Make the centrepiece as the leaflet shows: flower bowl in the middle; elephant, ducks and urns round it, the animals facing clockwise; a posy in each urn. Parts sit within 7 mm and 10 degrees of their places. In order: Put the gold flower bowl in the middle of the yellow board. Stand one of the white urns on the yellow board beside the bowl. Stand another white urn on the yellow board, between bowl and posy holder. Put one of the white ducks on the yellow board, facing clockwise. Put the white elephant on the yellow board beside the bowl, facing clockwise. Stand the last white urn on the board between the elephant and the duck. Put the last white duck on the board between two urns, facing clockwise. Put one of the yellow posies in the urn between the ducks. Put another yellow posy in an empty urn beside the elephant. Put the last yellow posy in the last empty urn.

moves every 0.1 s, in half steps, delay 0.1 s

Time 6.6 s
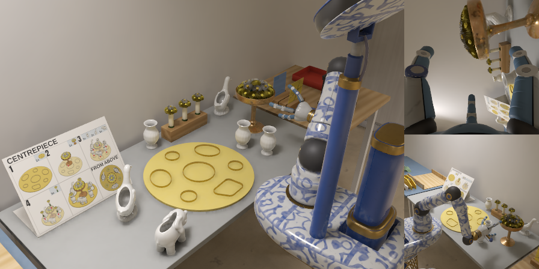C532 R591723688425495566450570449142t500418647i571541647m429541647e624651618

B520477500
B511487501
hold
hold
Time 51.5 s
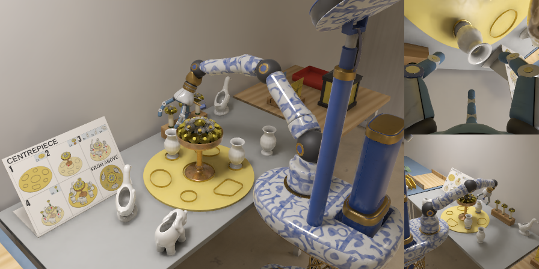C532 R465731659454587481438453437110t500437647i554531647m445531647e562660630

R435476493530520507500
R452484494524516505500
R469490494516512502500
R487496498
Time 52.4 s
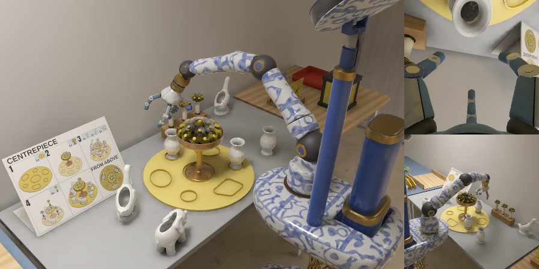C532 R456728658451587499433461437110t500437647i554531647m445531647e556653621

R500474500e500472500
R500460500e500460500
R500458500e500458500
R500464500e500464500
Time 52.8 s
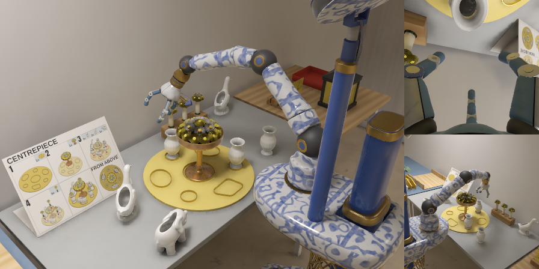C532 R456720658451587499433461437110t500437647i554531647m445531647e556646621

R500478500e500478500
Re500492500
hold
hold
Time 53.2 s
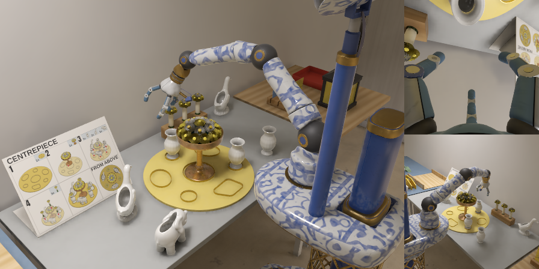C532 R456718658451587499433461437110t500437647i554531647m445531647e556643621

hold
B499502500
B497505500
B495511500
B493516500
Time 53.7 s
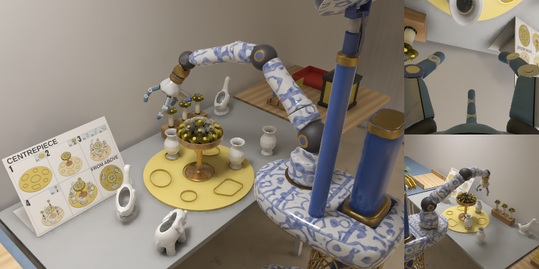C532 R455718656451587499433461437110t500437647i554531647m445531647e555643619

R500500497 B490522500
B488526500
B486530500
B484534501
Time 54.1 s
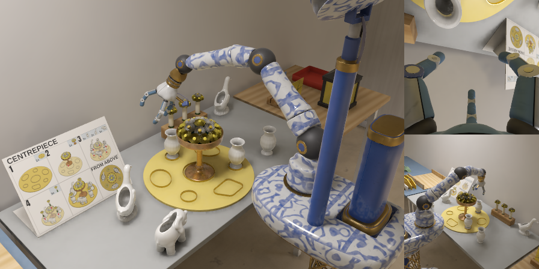C532 R452718644451587499433461437110t500437647i554531647m445531647e552643607

B483538501
B482540500
B481542500
B480543500
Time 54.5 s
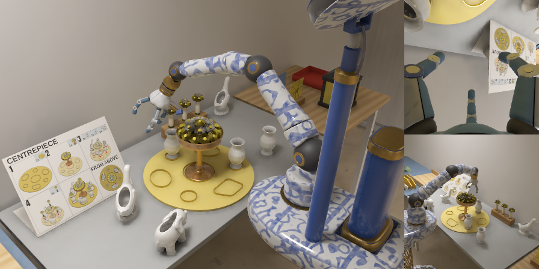C532 R446718626451587499433461437110t500437647i554531647m445531647e546643589

B479544501
B479544501
B480543500
B481542500
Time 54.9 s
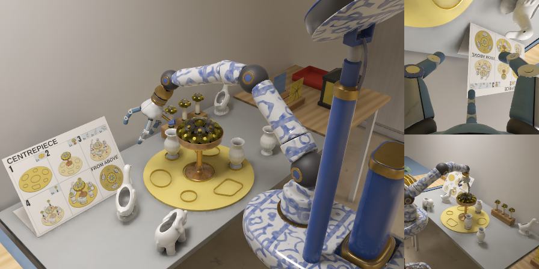C532 R440718605451587499433461437110t500437647i554531647m445531647e540643569

B482540500
B483537501
B485533501
B487530500
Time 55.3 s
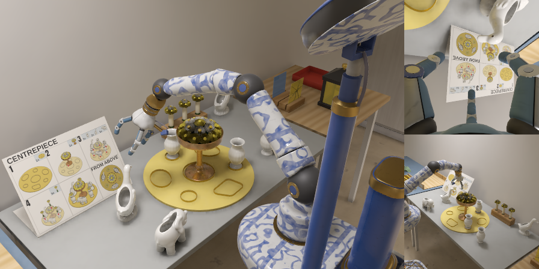C532 R435718588451587499433461437110t500437647i554531647m445531647e535643552

B488525500
B490521500
B493515500
B496510500
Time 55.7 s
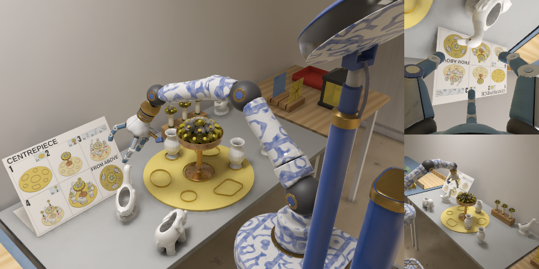C532 R432718578451587499433461437110t500437647i554531647m445531647e532643542

hold
hold
hold
hold
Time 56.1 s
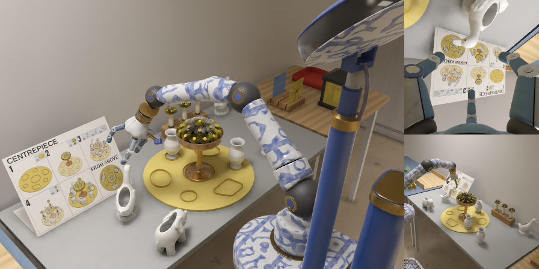C532 R431718578451587499433461437110t500437647i554531647m445531647e532643541

hold
R491498498506504499500
R480494493510506497500
R470492483515510496500
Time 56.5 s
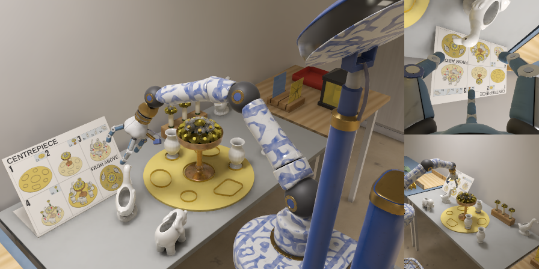C532 R429717577451587503431464437110t500437647i554531647m445531647e530642539

R467490478519514494500
R471492468520516493500
R479498462520516490500
R491506453521516486500
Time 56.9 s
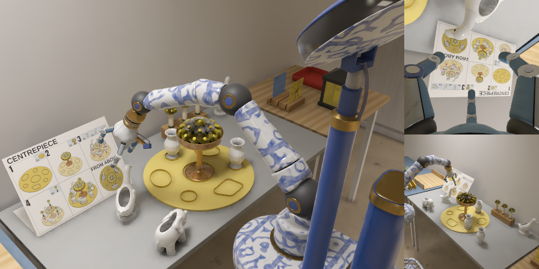C532 R424716571457588520423476441110t500437647i554531647m445531647e522638527

R498516446522518481500
R505528441521520476500
R507538438517522470500
R509554432512526464500
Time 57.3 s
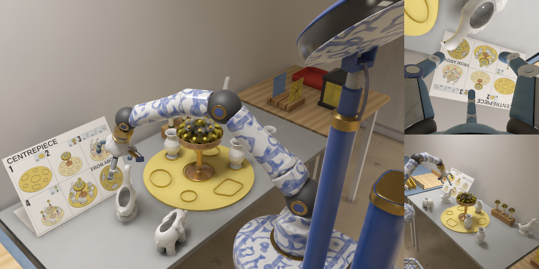C532 R425722560476590537413498450110t500437647i554531647m445531647e512638512

R509570432509528459500
R509578442503524462500
R508574456499518472500
R508558473496512482500
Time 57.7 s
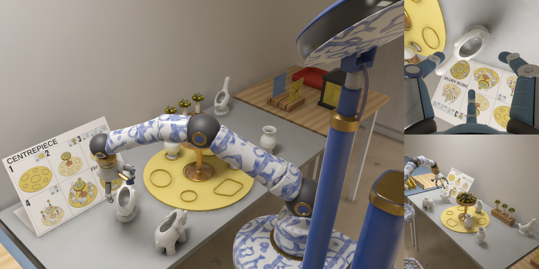C532 R427737548506590542409522466110t500437647i554531647m445531647e499654504

R505544486496508489500
R504530495496504495500
R502520501498502496500
R502510501
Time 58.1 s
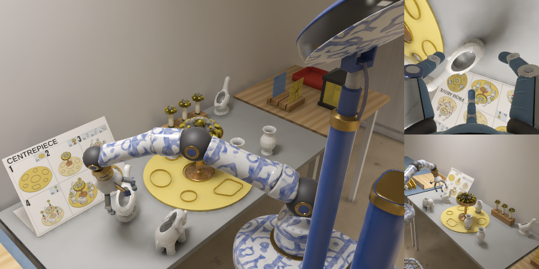C532 R428744546513591540409527469110t500437647i554531647m445531647e495661504

hold
hold
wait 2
R501506506
R504514511
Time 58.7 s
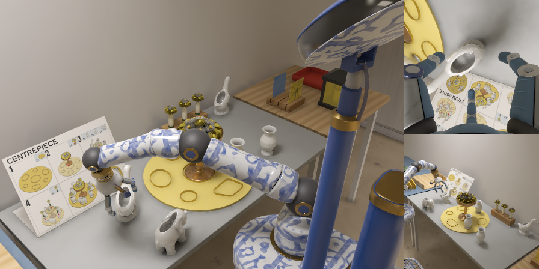C532 R428744546514591540409527469110t500437647i554531647m445531647e495662504

R506528519
R509540524t500504500i498499500m502499500
R510548527t500506500i496498500m504498500
R508550526
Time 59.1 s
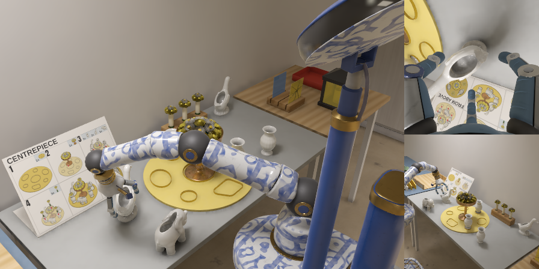C532 R430751550514591540409527469108t500439647i554531647m446531647e495666507

R508546523i496498500m504498500
R507540518t500499500i497498500
R505530514t500504500i492495500m508496500
R503522510t500501500i499499500m502499500
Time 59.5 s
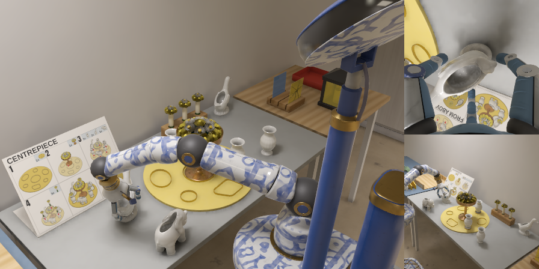C532 R431761555514591540409527469099t500442647i549529647m450529647e494671509

R502514507t500502500i496498500m504498500
R502506504t500499500i502501500m498501500
R502502501i502501500
hold
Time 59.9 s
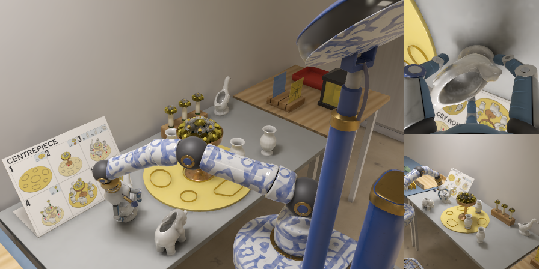C532 R432764556514591540409527469093t500444647i547527647m453527647e494672509

R500500500t500502500i497498500m502498500
Rt500505500m504498500
Ri496498500
Rt500504500i496498500m504498500
Rt500504500i496498500m504498500
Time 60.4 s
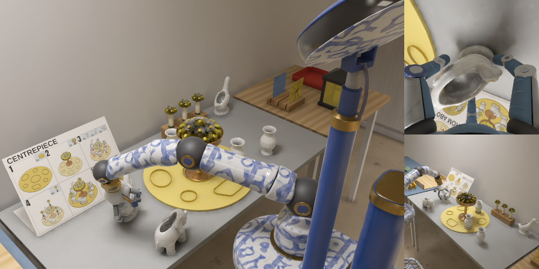C532 R432764556514591540409527469086t500448647i544525647m456526647e494672509

Rt500504500i496498500m504497500
Rt500505500i496497500m504497500
Rt500505500i496497500m504497500
Rt500501500i496497500m504498500
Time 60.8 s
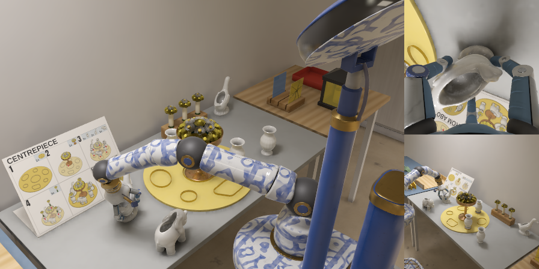C532 R432764556514591540409527469077t500453647i540523647m460523647e494672509

Rt500499500i500500499m505498500
Ri501500500m505498500
Rm505497500
Rt500501499i499499500m501499499
Rt500506499i493496499m506496498
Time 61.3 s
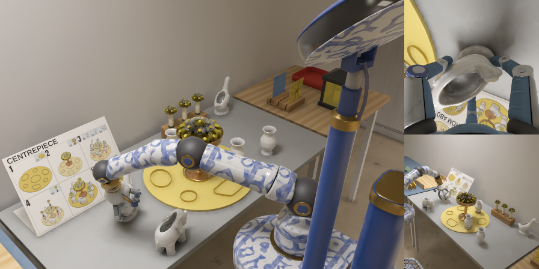C532 R432764556514591540409527469075t500452647i541523647m465521647e494672509

Rt500511499i487493498m511493497
Rt500513498i484491497m514491496
hold
R500494500t500510498
R500488500i487493497m513491496
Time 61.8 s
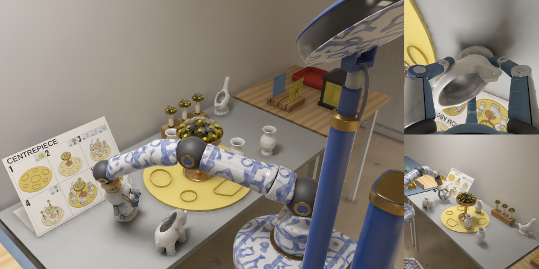C532 R432764556514591540409527469068t500456646i538520646m466520646e494672510

R500476500t500508499i487494497
R500468500i487495497
R501462498
R501462498
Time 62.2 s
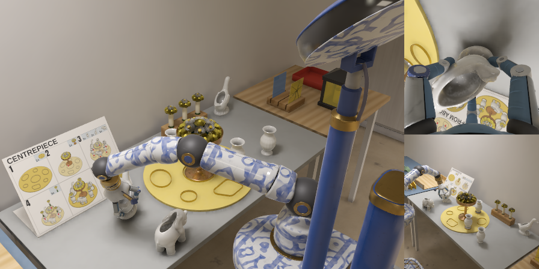C532 R432758556514591539409527469068t500456646i537520646m466521646e495668509

R500468500
R500480500
R500488500
Ri486496498
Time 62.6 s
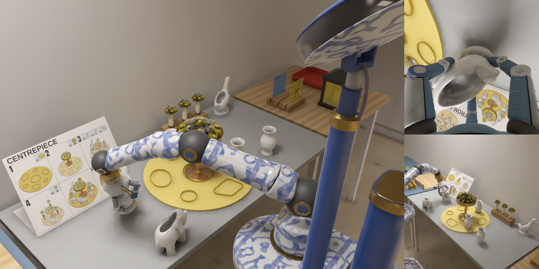C532 R432754556514591539409527469068t500456646i537520646m466521646e495666509

hold
hold
R502490501
R502480504
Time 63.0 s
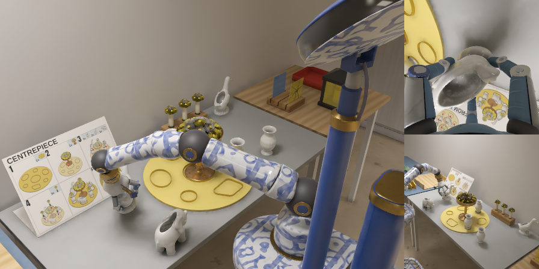C532 R432754556514591539409527469068t500457646i537521646m466521646e496666509

R508472513502498501500i486497497m514490496
R515466524502496501500
R526464542500494500500m513490497
R537466561501490498500
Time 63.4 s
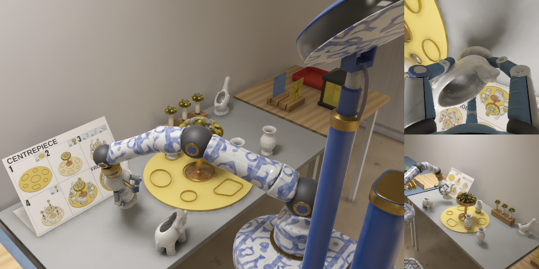C532 R434748560512591540409527467068t500457646i536521646m466521646e499660512

R549472582503486500500
R557478593503484500500
R562484597502484501500
R563492595502482501500
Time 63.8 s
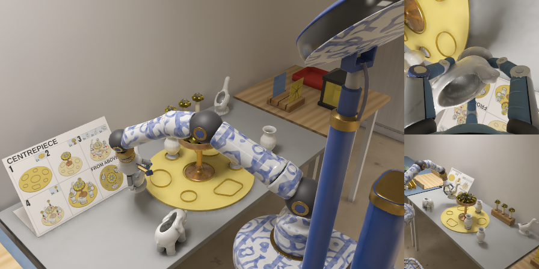C532 R444743578508591542413527458068t500457646i535522646m465520647e507651520

R562502594502482501500
R557510591503484500500
R545518577504488501500
R532524557503492502500
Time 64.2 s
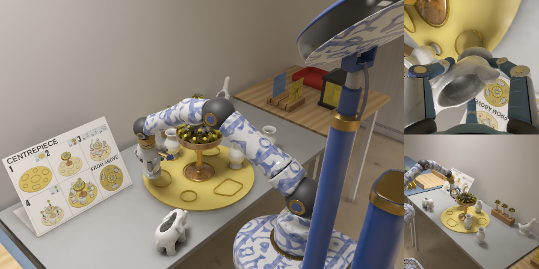C532 R457745598503590543419527448068t500457646i535522646m465520647e514650530

R520524533502496501500
R511522518i489495498m515491496
R504516508500498500500
R503512502
